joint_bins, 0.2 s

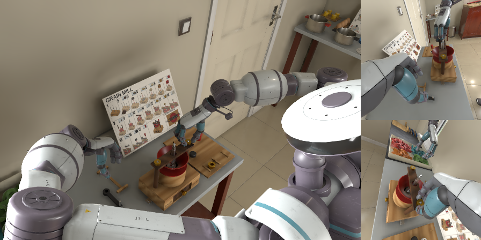R joints 99 65 -88 121 82 -48 -1, 597 -176 991, 0 0 -100, 54 84 0, 17, tips 21 39 152, 34 77 155, 9 77 154. L joints 129 49 -128 97 -39 40 140, 678 161 1005, -27 -14 -95, -47 89 0, 56, tips 21 -20 153, 30 -97 155, 5 -96 155. Torso joints 496. Base. Camera -22 675 1992, 47 -59 -65, -72 -69 11

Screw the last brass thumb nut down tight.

124 129 131 142 77 116 209 5 128 128 128 128 128 128 128 128 128 128 128 128 128 128 128 128 120 128 128 128 128 128 128 128 128 128 128 128 128 128
